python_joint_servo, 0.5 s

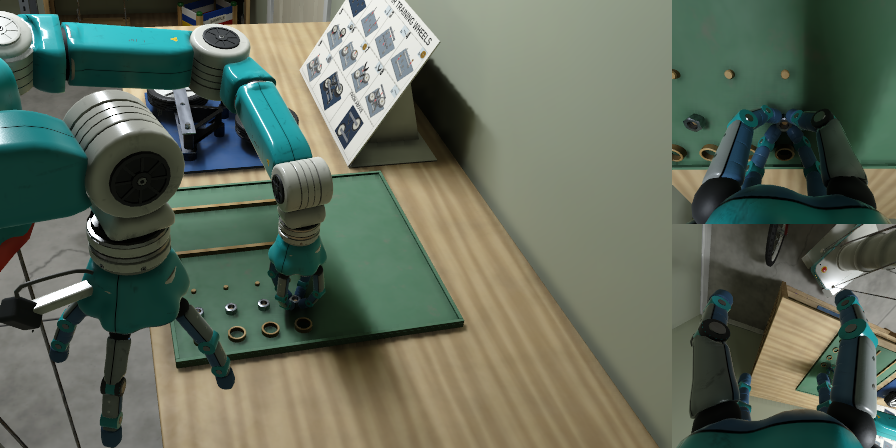R joints 135 57 -115 89 -46 84 130, 460 -211 1174, -1 0 -100, -7 100 0, 126, tips 0 -73 123, 72 0 123, 0 72 123, -72 0 123. L joints 74 49 -76 88 -96 80 126, 507 222 871, 1 0 -100, 31 95 1, 13, tips 0 12 123, 13 0 122, 0 -14 123, -14 0 123. Torso joints 440. Base. Camera 666 -617 1677, -10 79 -61, 98 19 9
right.servo_j([2.349, 0.997, -2.013, 1.556, -0.799, 1.461, 2.263])
right.gripper.move(0.126)
right.move_thumb(0.000, -0.073, 0.123)
right.move_index(0.072, 0.000, 0.123)
right.move_middle(0.000, 0.072, 0.123)
right.move_ring(-0.072, 0.000, 0.123)
left.servo_j([1.285, 0.854, -1.319, 1.543, -1.670, 1.399, 2.198])
left.gripper.move(0.013)
left.move_thumb(0.000, 0.012, 0.123)
left.move_index(0.013, 0.000, 0.122)
left.move_middle(0.000, -0.014, 0.123)
left.move_ring(-0.014, 0.000, 0.123)
torso.move(0.440)
base.move(0.000, 0.000, 0.000)

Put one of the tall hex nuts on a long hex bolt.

left.servo_j([1.362, 0.909, -1.271, 1.588, -1.593, 1.492, 2.211])
left.gripper.move(0.000)
left.move_thumb(0.000, 0.003, 0.118)
left.move_index(-0.001, 0.000, 0.115)
left.move_middle(0.000, 0.001, 0.115)
left.move_ring(0.001, 0.000, 0.115)
